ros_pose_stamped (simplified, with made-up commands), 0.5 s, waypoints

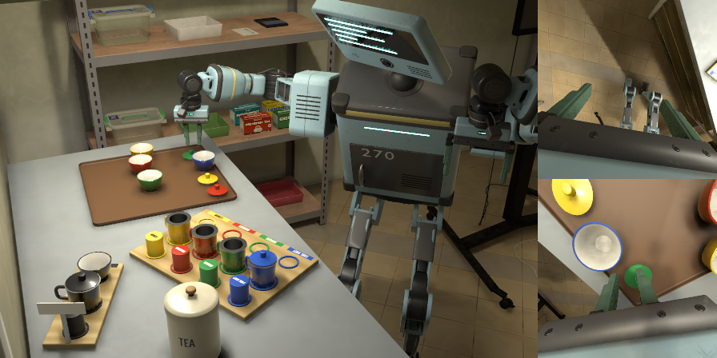R 8 -687 848, 0 0 -100, 33 -95 0, 28. L 391 203 1058, 0 0 -100, 0 -100 0, 110. Base. Camera 1640 151 1654, -84 -29 -46, -33 94 0
right_pose: {position: {x: 0.0084, y: -0.6873, z: 0.8477}, orientation: {x: 0.986, y: 0.165, z: -0.002, w: 0.002}}
right_gripper: {position: 0.0283}
left_pose: {position: {x: 0.3914, y: 0.2026, z: 1.0576}, orientation: {x: 1.000, y: 0.000, z: 0.000, w: 0.000}}
left_gripper: {position: 0.1100}
base: {forward: 0.0000, left: 0.0000, turn_left: 0.000}

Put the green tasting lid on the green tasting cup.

right_pose: {position: {x: -0.0277, y: -0.7172, z: 0.8282}, orientation: {x: 0.986, y: 0.165, z: -0.004, w: 0.005}}
left_pose: {position: {x: 0.3917, y: 0.2026, z: 1.0575}, orientation: {x: 1.000, y: 0.000, z: 0.000, w: 0.000}}
base: {forward: 0.0000, left: -0.0003, turn_left: 0.000}
